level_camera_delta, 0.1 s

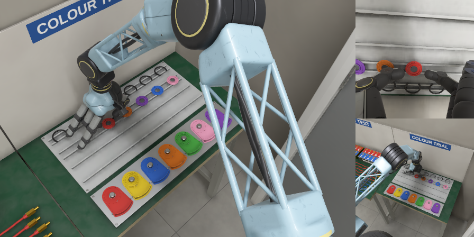R -183 934 644, -2 100 -1, -72 -2 -69, 45, tips 0 -35 158, 30 122 159, 0 33 160, -30 125 157. Camera 951, 5 81 58, 100 -6 0

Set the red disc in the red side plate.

R501503500500500500499t500500500i500503497m500500500r500500500
